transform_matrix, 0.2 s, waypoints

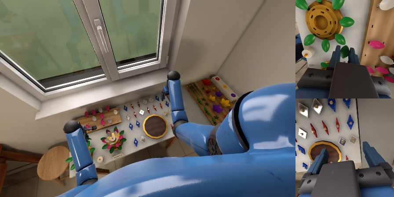R 523 -341 964, 0 0 -100, 0 -100 0, 94. L 435 311 889, 2 12 -99, 99 -11 1, 24. Base. Camera 97 -23 1705, 52 -18 -83, -33 -94 0
right matrix: 1.000 0.000 -0.001 0.523 0.000 -1.000 0.000 -0.341 -0.001 0.000 -1.000 0.964; gripper: 0.094
left matrix: 0.108 0.994 0.025 0.435 0.987 -0.110 0.115 0.311 0.117 0.012 -0.993 0.889; gripper: 0.024
base: 0.000 0.000 0.000

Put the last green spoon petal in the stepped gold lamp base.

right matrix: 1.000 0.000 0.000 0.523 0.000 -1.000 0.000 -0.341 0.000 0.000 -1.000 0.964
left matrix: -0.193 0.981 -0.015 0.410 0.974 0.194 0.118 0.321 0.119 0.008 -0.993 0.889; gripper: 0.023
